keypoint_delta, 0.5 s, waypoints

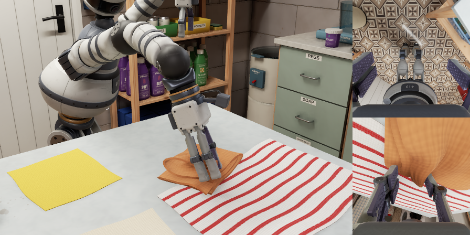R 71 411 736, 34 91 -24, 33 12 94, 47. L 26 255 1391, 0 100 0, -16 0 -99, 120. Camera 451, 0 38 93, 100 1 0

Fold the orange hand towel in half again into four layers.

R528498524439487467456512453 L500500500
